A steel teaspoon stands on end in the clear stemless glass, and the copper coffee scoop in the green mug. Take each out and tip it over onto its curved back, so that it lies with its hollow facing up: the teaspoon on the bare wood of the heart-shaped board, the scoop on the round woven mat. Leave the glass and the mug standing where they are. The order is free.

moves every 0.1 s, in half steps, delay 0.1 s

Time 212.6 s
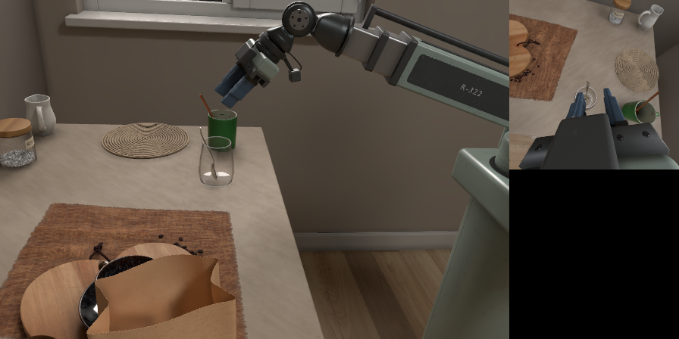C528 R487577484436576495468478592035e548540481

R499522625472532494500
R498522623479522495500
R498524622487516497500
R495524607495510498500
R495520580
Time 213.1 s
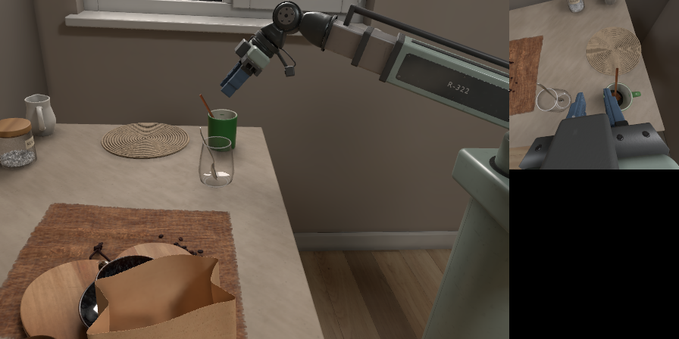C528 R487584517438578494490500599035e545544509

R494516552
R494512528
R495508513
hold
R500500500500500500500
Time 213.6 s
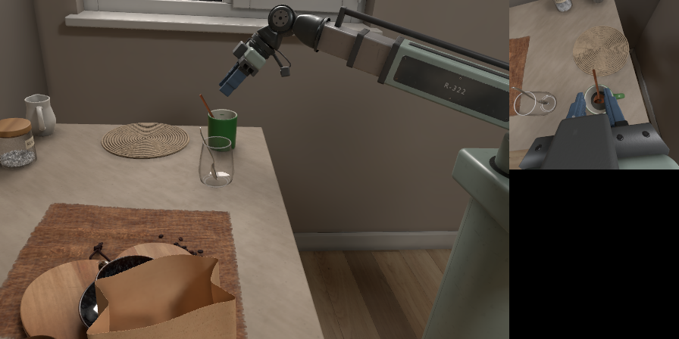C528 R485587527438578494490500600035e543547521

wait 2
R492508502
R481518503
R465532502500502500500
R454544502
R456544502500502500500
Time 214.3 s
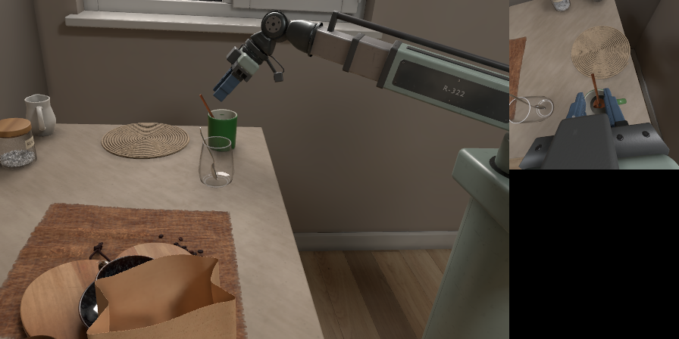C528 R480592527438578495491500600035e540550521

R467538501
R479524499
R488514499
hold
hold
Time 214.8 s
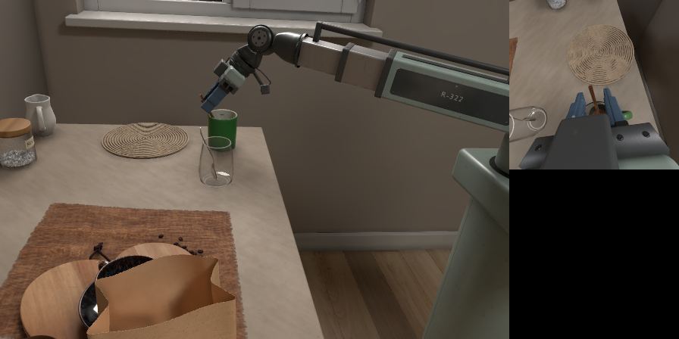C528 R473599527438578495492500600035e532557521

R500500500
hold
R500500500500500500464
hold
hold
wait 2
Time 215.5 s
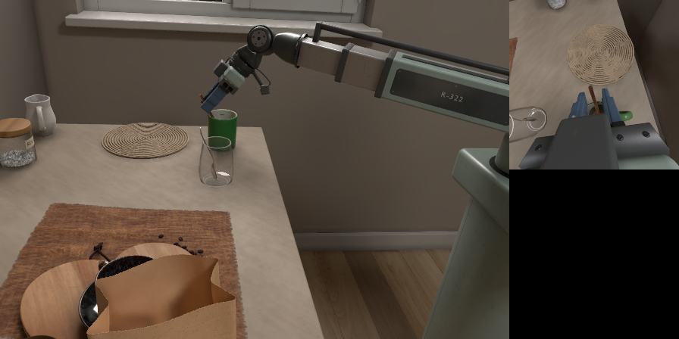C528 R473599527438578495492500600025e532557521

hold
hold
hold
R500498500
R500490500
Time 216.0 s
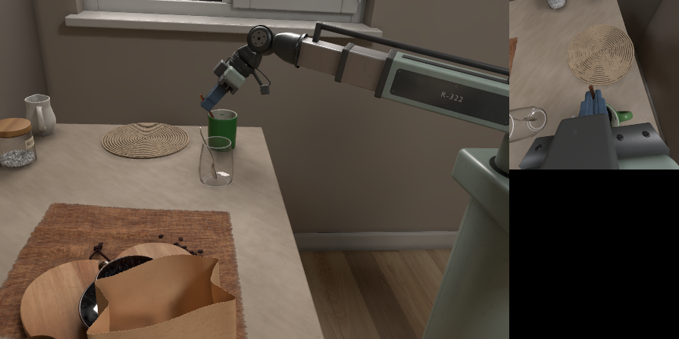C528 R473599527438578495492500600005e532557521

R500478500
R500452500
R500428500
R500412500
R500412500
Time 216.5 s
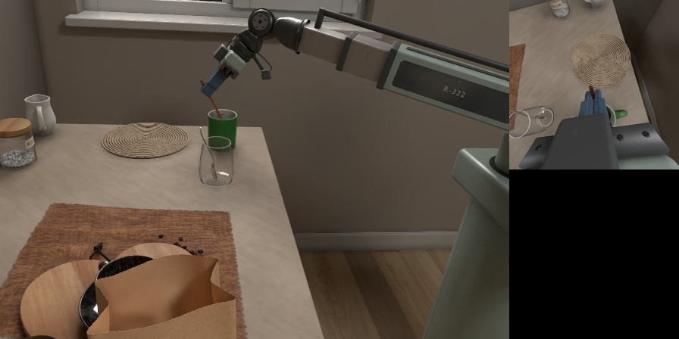C528 R473587527438578495492500600005e532549521

R500432500
R500458500
R500482500
R500494500
hold
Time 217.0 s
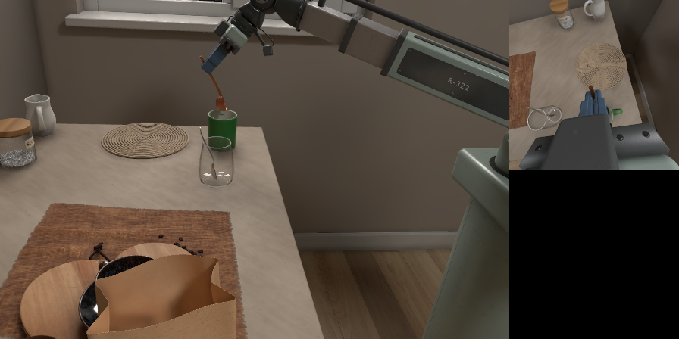C528 R473574527438578495492500600005e532536521

hold
R491500500508494498500
R481500498518484496500
R464508495532470493500
R453518494544458490500
R448530494551450486500
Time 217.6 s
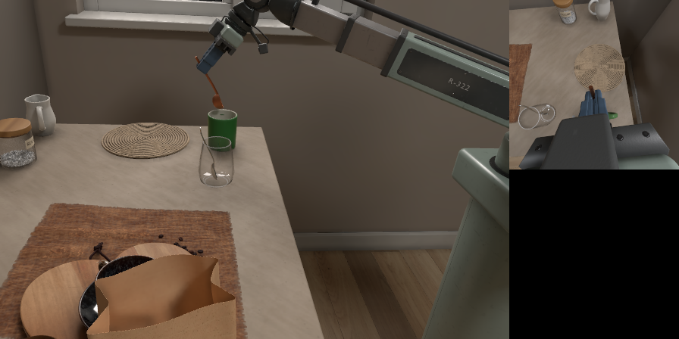C528 R469575527440580498480487597005e526535519

R448538494556444483500
R451544495555442480500
R454548496552442479500
R456552497551440477500
R460552495550438475500
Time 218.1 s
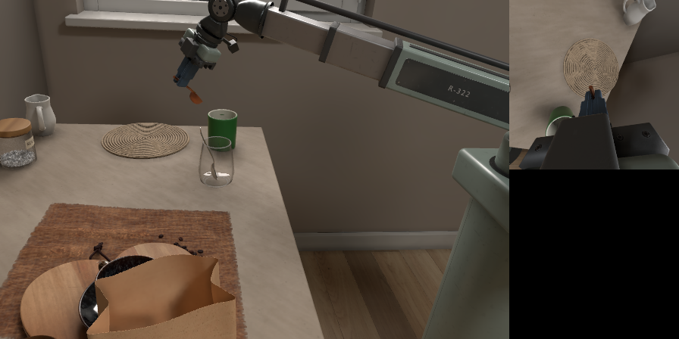C528 R456585525452587512433455559005e507540512

R462554496547440473500
R463556498545440469500
R466558499544438467500
R470558497541438466500
R471566496540436463500
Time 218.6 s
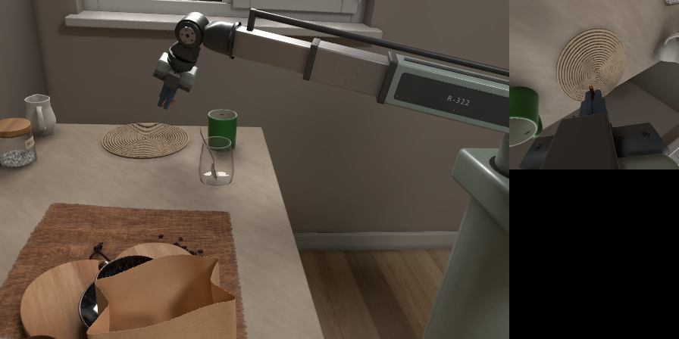C528 R446600525464590526407464494005e491551505

R472568498536440464500
R478568500527456473500
R484566499516472483500
R493550499509488491500
R497536499503496496500
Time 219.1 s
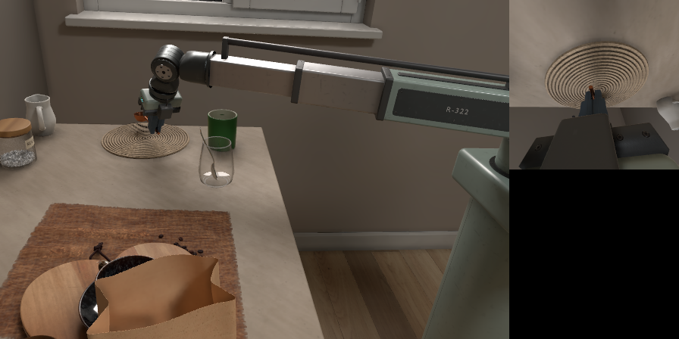C528 R439618524474589537416498446005e479567499

R500518500
R500510500
R500504500
hold
hold
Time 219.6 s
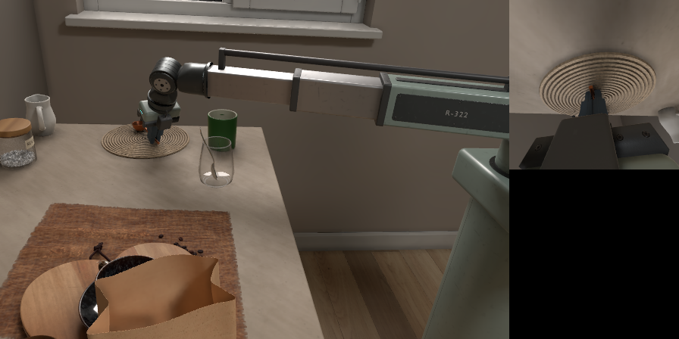C528 R439623524475589538417500445005e478572498

R500502500500500500531
hold
hold
hold
hold
hold
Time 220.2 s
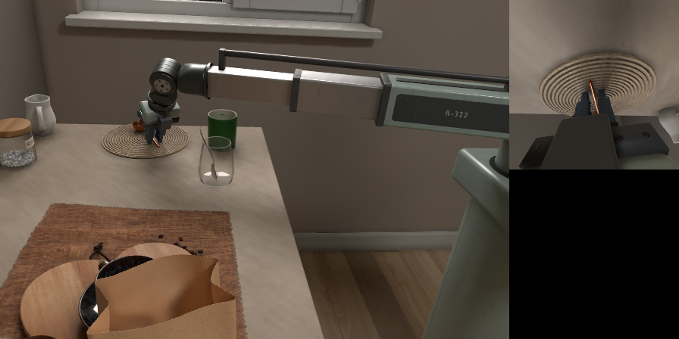C528 R439624524474589538417500445022e478573498

hold
hold
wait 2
R501484497
R504464496498502501500
R513432487491514509500
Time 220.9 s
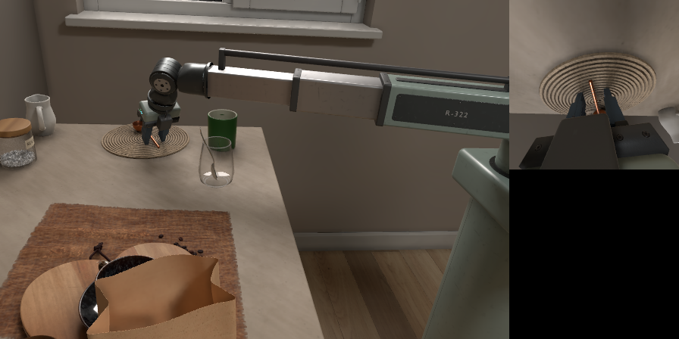C528 R439622524475589538417500445036e478572498

R524410477483528520500
R536408464470548530500
R544418458459566538500
R550430453453574541500
R553438449448574539500
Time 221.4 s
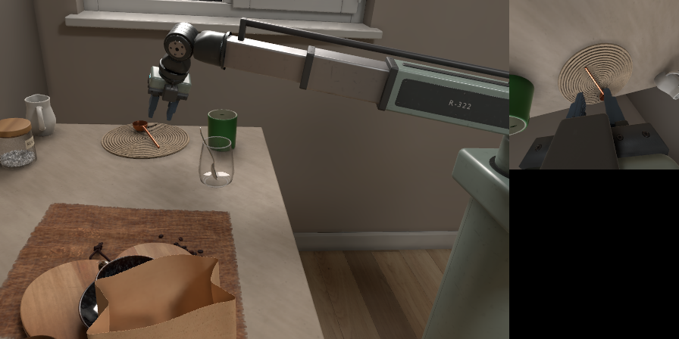C528 R446601517467590529406473478036e490553496

R556446446444574536500
R559450444441576534500
R564458440439576530500
R565464441439572526500
R567468438434572524500
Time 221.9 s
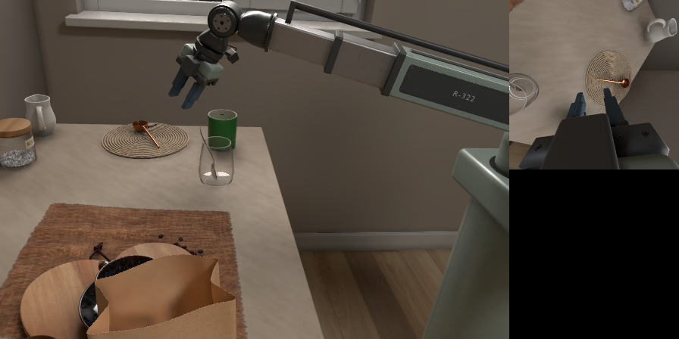C528 R462587502452587511432455559036e514542492

R568476435432570520500
R575484430438560515500
R576492429450548511500
R560504441470528506500
R539512456487510502500
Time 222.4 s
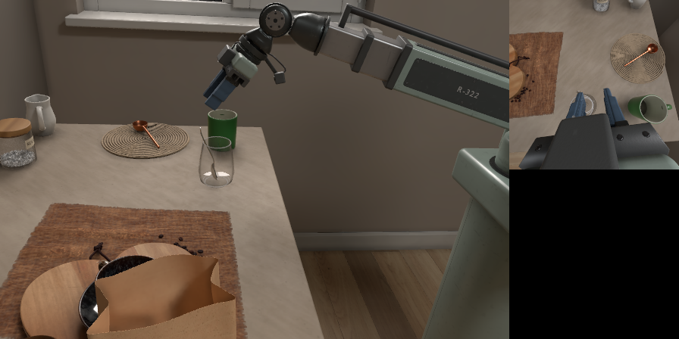C528 R481581485440580496486494599036e540542484

R516514474
R505514487
R498508496500500500500
hold
hold
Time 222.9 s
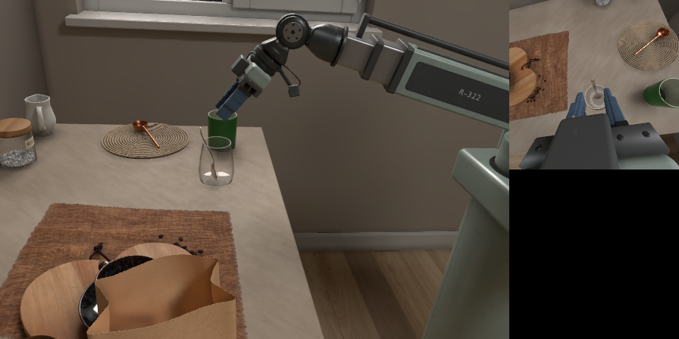C528 R486584478439579494490500600036e546545479

R500502500
hold
hold
R494508501500498500500
R484520499500496500500
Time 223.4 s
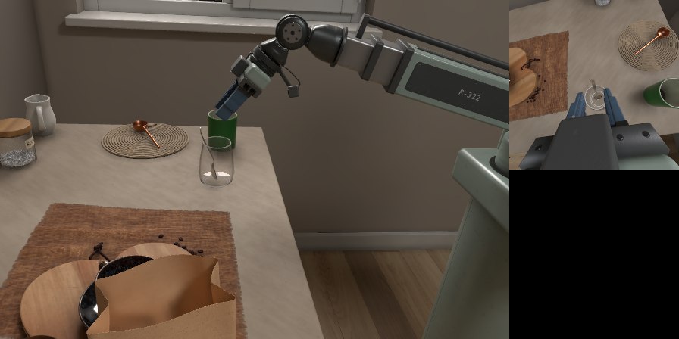C528 R486585478439579494490500600036e546545479

R470538497500492500500
R462550494500490500500
R462548496500492500500
R469540495
R480526496
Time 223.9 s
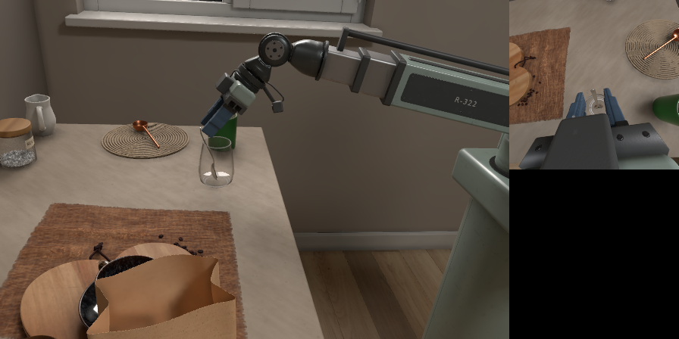C528 R478595477439579490484500599036e538553480

R489514496
hold
R498502501
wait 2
R502500499500500500464
hold
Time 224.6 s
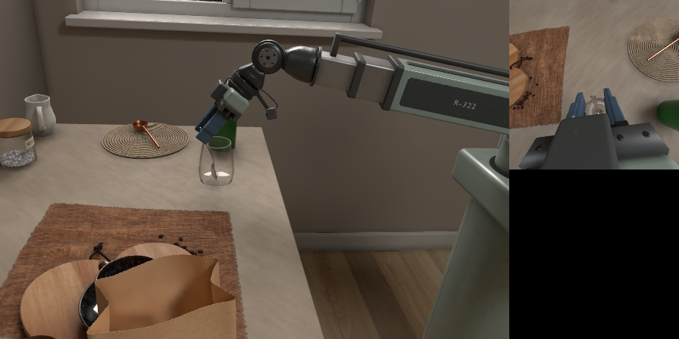C528 R476598477439579490484500599036e535556480

hold
hold
hold
hold
hold
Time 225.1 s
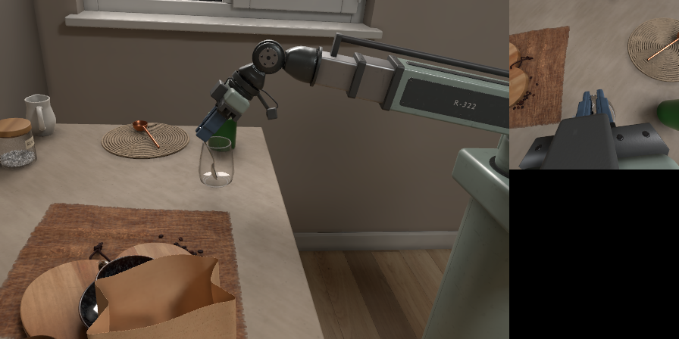C528 R476598476439579490484500599009e536556480

hold
R500498500
R500490500
R500474500
R500444500
R498418501
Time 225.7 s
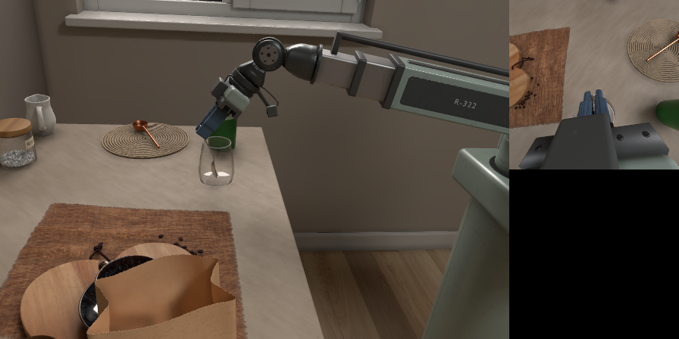C528 R476596476439579490484500599008e536554480

R500404500
R500402500
R500424500
R498454501
R500478500
